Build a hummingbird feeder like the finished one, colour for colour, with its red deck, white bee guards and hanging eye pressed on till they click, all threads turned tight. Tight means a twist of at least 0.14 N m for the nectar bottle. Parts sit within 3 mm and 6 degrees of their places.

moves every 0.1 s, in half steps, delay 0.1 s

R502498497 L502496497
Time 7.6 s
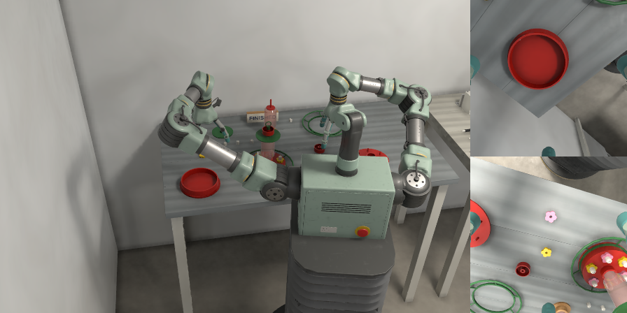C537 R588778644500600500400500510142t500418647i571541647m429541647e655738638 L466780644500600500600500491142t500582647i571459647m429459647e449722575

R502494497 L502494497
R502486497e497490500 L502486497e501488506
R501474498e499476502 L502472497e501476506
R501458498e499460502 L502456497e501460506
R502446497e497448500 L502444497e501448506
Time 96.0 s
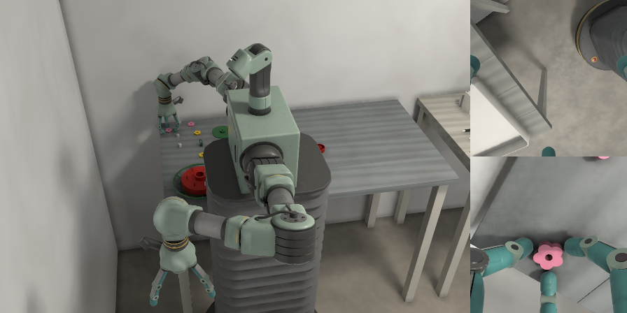C537 R415834740500600500528500404036t500474647i523513646m477513647e466740706 L461758456500600500485500599142t500582647i571459647m429459647e526691431

Rt500505500i496498500m504498500
Rt500505500i496498500m504498500
Rt500506500i496498500m504498500
Rt500503499i497498499m503498499
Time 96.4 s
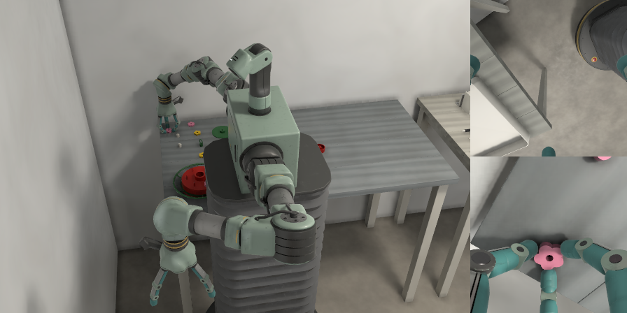C537 R415833741500600501528501404028t500479647i519512647m481511647e466740706 L461758456500600500485500599142t500582647i571459647m429459647e526691431

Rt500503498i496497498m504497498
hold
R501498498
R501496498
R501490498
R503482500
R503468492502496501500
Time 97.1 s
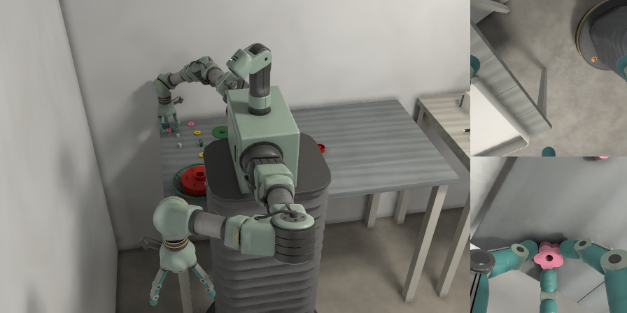C537 R415833740500600500528500404027t500479647i519511646m481511646e466740706 L461758456500600500485500599142t500582647i571459647m429459647e526691431

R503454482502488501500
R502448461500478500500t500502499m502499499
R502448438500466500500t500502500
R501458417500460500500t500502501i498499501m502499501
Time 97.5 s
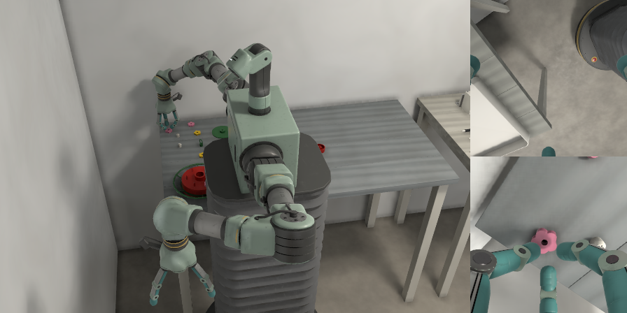C537 R415827737500600501535501406020t500482645i516509645m484509645e470735708 L461758456500600500485500599142t500582647i571459647m429459647e526691431

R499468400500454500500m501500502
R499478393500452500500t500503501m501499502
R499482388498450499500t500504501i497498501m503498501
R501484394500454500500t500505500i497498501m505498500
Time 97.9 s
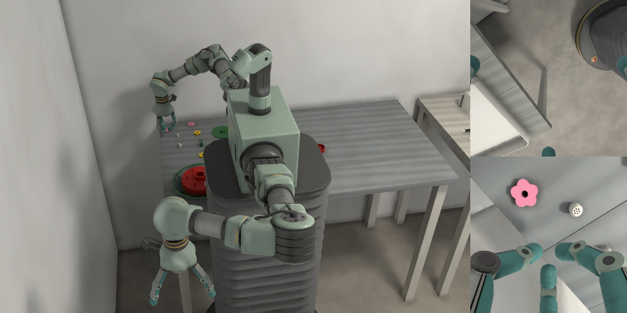C537 R415822722500600501558501418016t500485647i514508646m485508647e476729711 L461758456500600500485500599142t500582647i571459647m429459647e526691431

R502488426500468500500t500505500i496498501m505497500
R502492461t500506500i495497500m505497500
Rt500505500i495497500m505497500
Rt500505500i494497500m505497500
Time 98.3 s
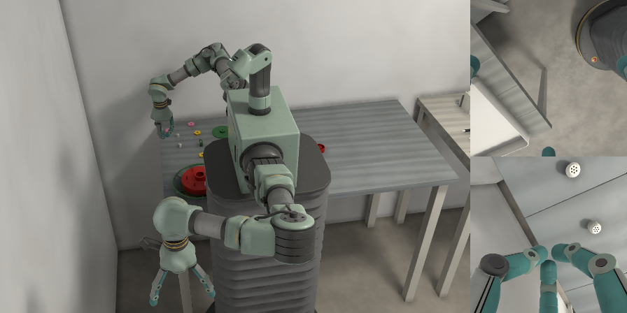C537 R415820710499600501571501429004t500491647i510505647m491505647e477728711 L461758456500600500485500599142t500582647i571459647m429459647e526691431

Rt500504499i494497499m505497499
R502498504500502500500t500500499i498499499m501499499
R503498510500504500500t500492500i506503499m494503499
R503498522500512500500t500482500i515508499m486508499
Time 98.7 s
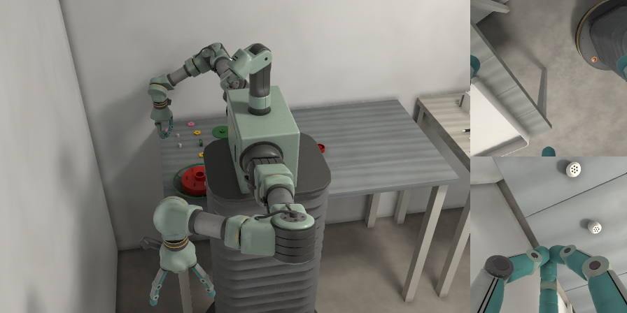C537 R414821710500600501571501429001t500492647i507504648m492504648e477728711 L461758456500600500485500599142t500582647i571459647m429459647e526691431

R504500541500520500500t500480499i517510499m483510499
R503502561500530500500t500485499
R504504576500538500500m492505500
R504504586499544502500
